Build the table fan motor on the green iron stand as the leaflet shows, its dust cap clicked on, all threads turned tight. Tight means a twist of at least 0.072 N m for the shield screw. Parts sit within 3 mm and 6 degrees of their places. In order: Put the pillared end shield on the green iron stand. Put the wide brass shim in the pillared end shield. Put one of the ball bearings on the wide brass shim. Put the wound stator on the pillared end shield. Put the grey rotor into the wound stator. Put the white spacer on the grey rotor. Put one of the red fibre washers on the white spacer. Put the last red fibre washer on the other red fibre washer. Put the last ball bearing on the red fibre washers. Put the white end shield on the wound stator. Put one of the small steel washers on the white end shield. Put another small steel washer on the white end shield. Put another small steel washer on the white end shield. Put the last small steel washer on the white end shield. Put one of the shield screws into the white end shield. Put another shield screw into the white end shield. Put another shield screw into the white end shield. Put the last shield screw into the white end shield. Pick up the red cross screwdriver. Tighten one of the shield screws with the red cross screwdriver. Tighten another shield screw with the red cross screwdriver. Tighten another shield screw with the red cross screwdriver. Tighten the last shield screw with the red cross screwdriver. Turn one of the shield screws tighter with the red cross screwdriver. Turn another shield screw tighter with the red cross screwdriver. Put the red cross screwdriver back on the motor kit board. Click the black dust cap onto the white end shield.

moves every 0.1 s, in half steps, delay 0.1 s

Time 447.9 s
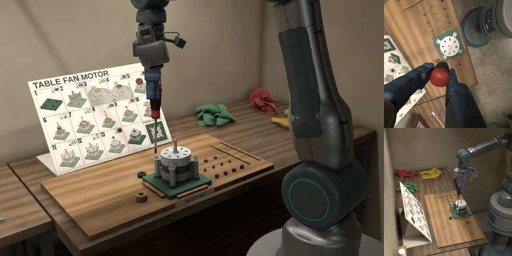C521 R472582515498600499507500400031e541505449

R513498506501374497500
R513496508502374499500
R510496511502374499500
R509496514502374499500
R505498513501374497500
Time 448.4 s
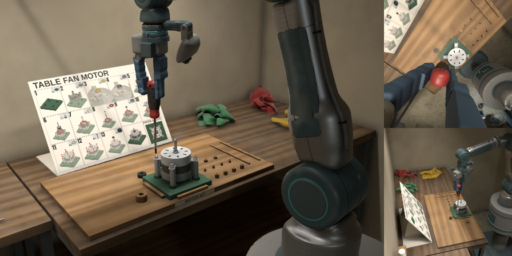C521 R475582517500600499592500461031e541505450

R500498513502374499500
R498498511502382499500
R499496509502424499500
R499496503500468500500
hold
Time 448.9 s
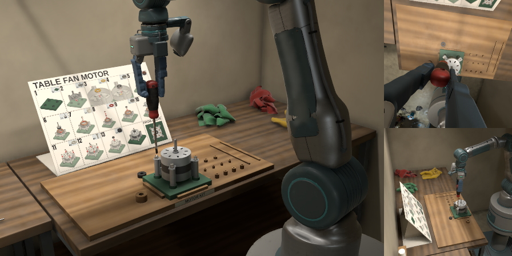C521 R475582521502600500589499546031e540506452

hold
R504498499
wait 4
R502500499
R502502499
R502508499
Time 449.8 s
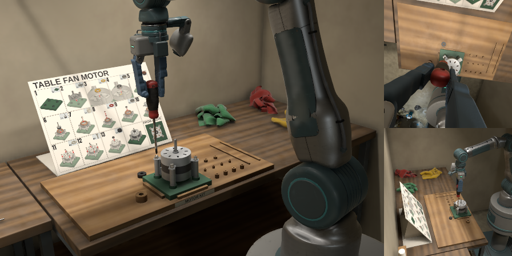C521 R475583520501600500588499547031e540506453

R501510497500506500500
R504508492501548502500
R505502485501594502500
R504502482499620503500
R500502481498626501500
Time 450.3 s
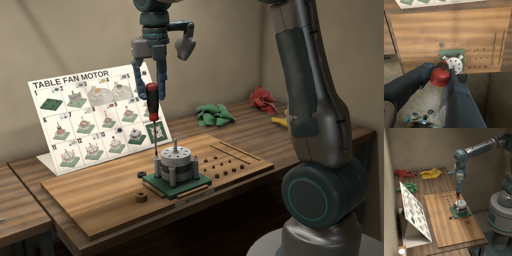C521 R475584519501600500598499518031e540505452

R496502482498628501500
R491502482499628503500
R488502485499626503500
R485500488498626505500
R483498493498626505500
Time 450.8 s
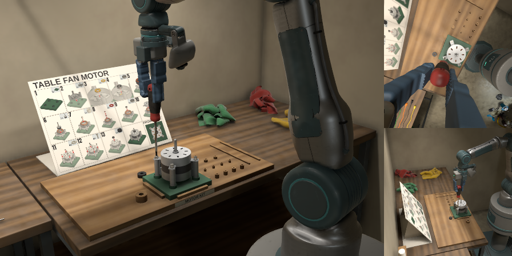C521 R474585516500600500561500420031e541505450

R482498496499626504500
R483498500499626503500
R484498504499626504500
R488498508499626504500
R490498512501626504500
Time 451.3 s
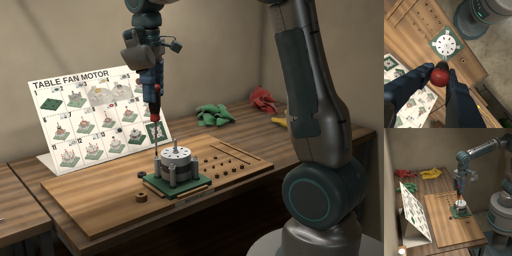C521 R470585515499600500456500410031e539506451

R492498513501626504500
R497498514501626504500
R502498516501626504500
R504498516501626504500
R507498514501626504500
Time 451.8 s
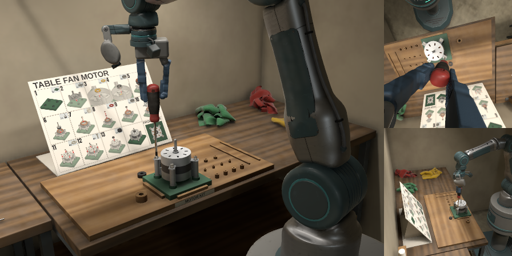C521 R468585519500600501400500498031e537507453

R509498514501626502500
R512498510501626502500
R513498508503626501500
R517498505503626501500
R518498502503626501500
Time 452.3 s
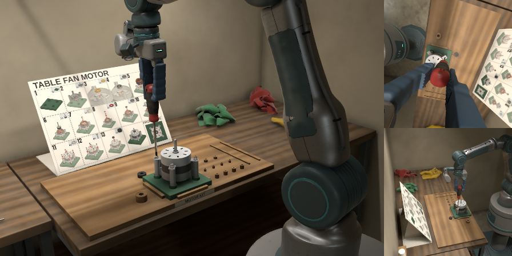C521 R470585522501600501463500593031e537507455

R518498498501626502500
R517498494503618501500
R511498496503576501500
R506498498502532499500
hold
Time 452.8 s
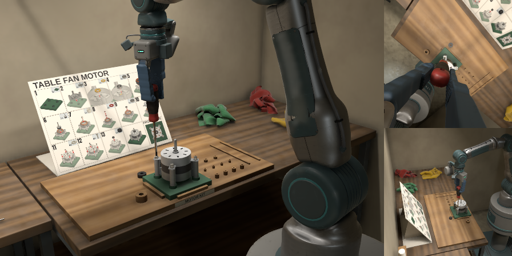C521 R474585522501600500547499588031e539506454

R502498499502500499500
hold
R504494499
R502490499
R498486501502474499500
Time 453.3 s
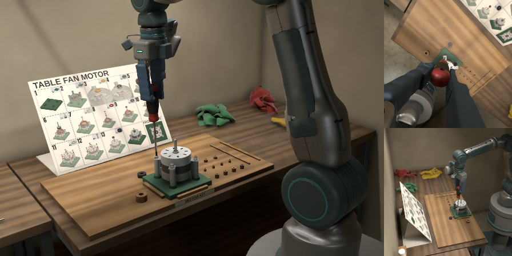C521 R474584522501600500549499587031e539506454

R492488503502426499500
R488492502500390500500
R485496499500376500500
R485496495500376500500
R487496492502374499500
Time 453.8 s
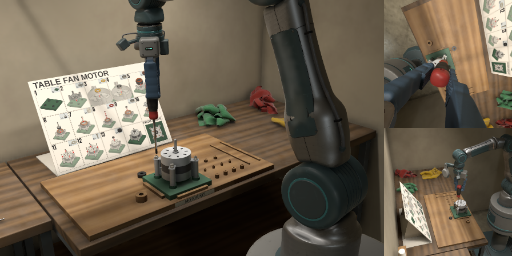C521 R471583522501600501487499599031e537507454

R490498489502374499500
R491498486500374500500
R494498483500376500500
R496496484500374500500
R500496483500374500500
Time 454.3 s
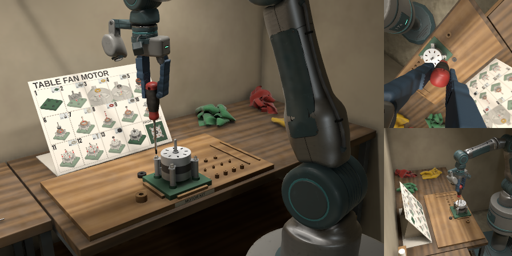C521 R468583519499600502403498523031e538506452

R505496483499374498500
R508498482499374498500
R512498485501374497500
R515498488502374499500
R516498490500374500500
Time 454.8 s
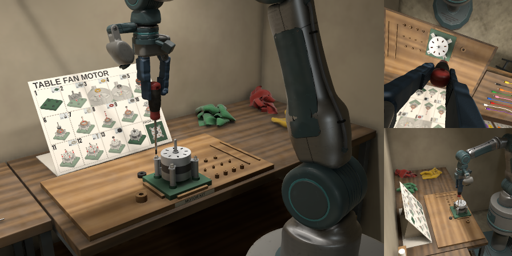C521 R469583516498600501427499431031e539505451

R519496493499374498500
R518496498501374497500
R518498502501374497500
R517498505502374499500
R515498507502374499500
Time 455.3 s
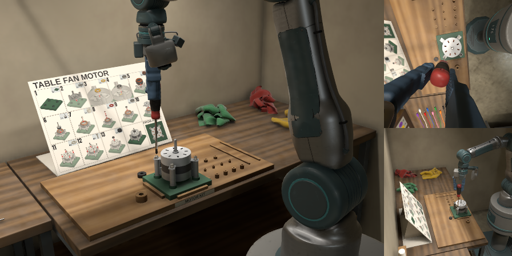C521 R473583515499600499539499408031e541505450

R514496510502374499500
R511498513501374497500
R507498514501374497500
R504498516502374499500
R501496515502374499500
